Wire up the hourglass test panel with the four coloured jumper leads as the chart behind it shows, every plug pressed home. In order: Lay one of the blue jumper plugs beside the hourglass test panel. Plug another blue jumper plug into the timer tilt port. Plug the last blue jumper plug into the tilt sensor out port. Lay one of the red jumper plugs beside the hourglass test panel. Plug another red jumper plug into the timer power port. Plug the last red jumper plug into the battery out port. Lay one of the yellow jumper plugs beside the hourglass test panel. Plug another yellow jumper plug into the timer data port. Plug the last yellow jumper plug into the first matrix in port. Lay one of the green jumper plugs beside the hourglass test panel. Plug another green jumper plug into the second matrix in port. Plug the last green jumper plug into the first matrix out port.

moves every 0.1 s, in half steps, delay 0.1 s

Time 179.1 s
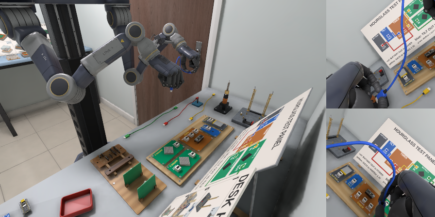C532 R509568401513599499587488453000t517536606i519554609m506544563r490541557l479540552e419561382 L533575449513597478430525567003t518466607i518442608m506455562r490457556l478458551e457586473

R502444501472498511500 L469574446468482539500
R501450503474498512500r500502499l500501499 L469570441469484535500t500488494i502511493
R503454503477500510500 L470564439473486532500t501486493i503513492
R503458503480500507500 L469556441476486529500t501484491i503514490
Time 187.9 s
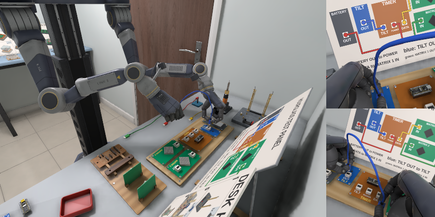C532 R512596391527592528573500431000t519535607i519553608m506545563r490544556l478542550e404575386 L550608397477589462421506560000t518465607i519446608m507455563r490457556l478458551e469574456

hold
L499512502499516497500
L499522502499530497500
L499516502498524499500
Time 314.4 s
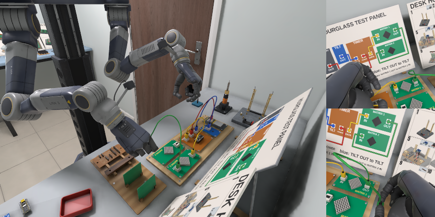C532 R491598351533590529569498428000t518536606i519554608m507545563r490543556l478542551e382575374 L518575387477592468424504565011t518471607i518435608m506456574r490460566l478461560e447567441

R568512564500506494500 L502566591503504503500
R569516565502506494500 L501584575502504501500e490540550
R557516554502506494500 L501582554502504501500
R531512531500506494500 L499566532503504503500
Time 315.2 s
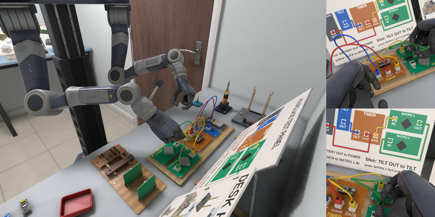C532 R514606371541587527563495423000t518536606i519554608m507545563r490543556l478542551e397574379 L518599412473592471427500568011t518471607i518435608m506456574r490460566l478461560e444580457

hold
hold
hold
hold
hold
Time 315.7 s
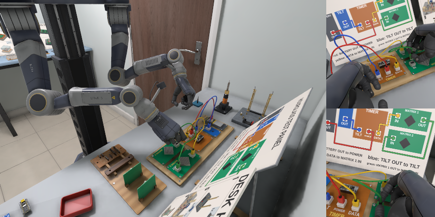C532 R515607372541587527563495423000t518536606i519554608m507545563r490543556l478542551e398574380 L518599412473592471427500568011t518471607i518435608m506456574r490460566l478461560e444580457

R498498499 L498500499
hold
L498498499
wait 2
R497510503508482497500
R495518502514468492500
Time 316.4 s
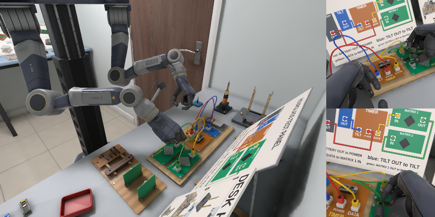C532 R515607372540587529565495424000t518536606i519554608m507545563r490543556l478542551e398574380 L518599411473592471427500568011t518471607i518435608m506456574r490460566l478461560e444580456

R495514496509478493500e489490479
R497506497504490495500
R497504501501494498500t503520487i504481486
R499506504498494499500
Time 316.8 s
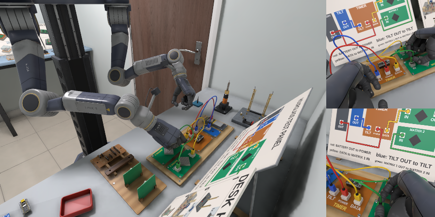C532 R514610372539583540575496434000t518536606i519554608m507545563r490543556l478542551e396573376 L518599411473592471427500568011t518471607i518435608m506456574r490460566l478461560e444580456

R500510504494490504500
R500514506493488508500
R498514506496502505500
R496516505503518499500
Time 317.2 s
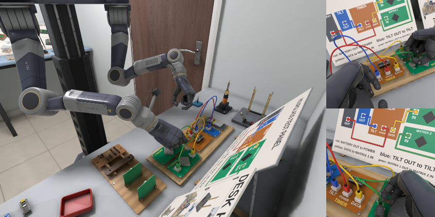C532 R514611372535585539579495439000t518535606i519554608m507545563r490543556l478542551e397571375 L518599411473592471427500568011t518471607i518435608m506456574r490460566l478461560e444580456

R492516503512530492500
R492516503515530489500
R496516505505508498500
R500514506495484509500
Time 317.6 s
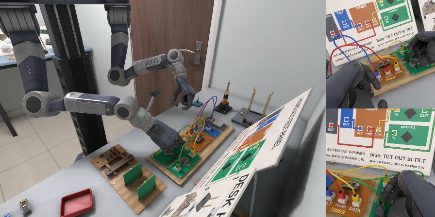C532 R514612372547580537567495426000t518536606i519554608m507545563r490543556l478542551e394576380 L518599411473592471427500568011t518471607i518435608m506456574r490460566l478461560e444580456

R500514506495484509500
hold
hold
R496518505
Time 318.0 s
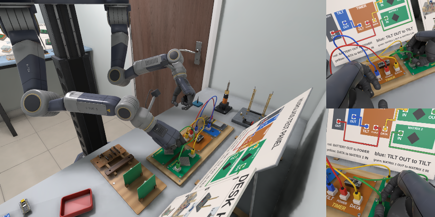C532 R514612372541583538573495432000t519536606i519554608m507545563r490543556l478542551e395574378 L518599411473592471427500568011t518471607i518435608m506456574r490460566l478461560e444580456

R496520505
R493524506
R493528506
hold
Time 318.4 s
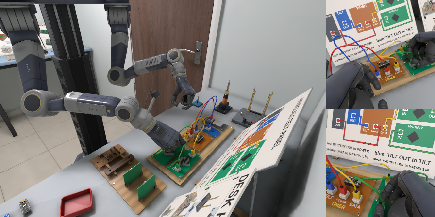C532 R514613372541583538573495431000t519536606i519554608m507545563r490543556l478542551e395574378 L518599411473592471427500568011t518471607i518435608m506456574r490460566l478461560e444580456

hold
R496514505
R498508506500502504500
R499502504501504503500
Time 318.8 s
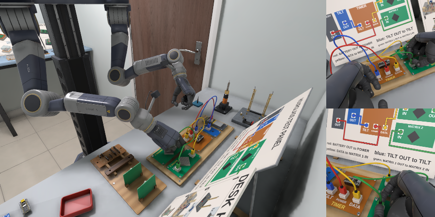C532 R514613372541583538573496431000t519536606i519554608m507545563r490543556l478542551e395574378 L518599411473592471427500568011t518471607i518435608m506456574r490460566l478461560e444580456

R499496504500504500500
R499496504
hold
hold
Rt500511494i502489493
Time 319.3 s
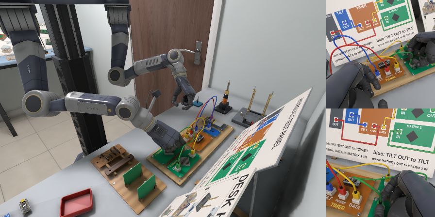C532 R514613372541583537571496430000t519536606i519554609m507545563r490543556l478542551e395575379 L518599411473592471427500568011t518471607i518435608m506456574r490460566l478461560e444580456

Rt500500499i500499500
Rt500498500i499501500
Rt500497500i498503500
R499498502t500496501i499504499
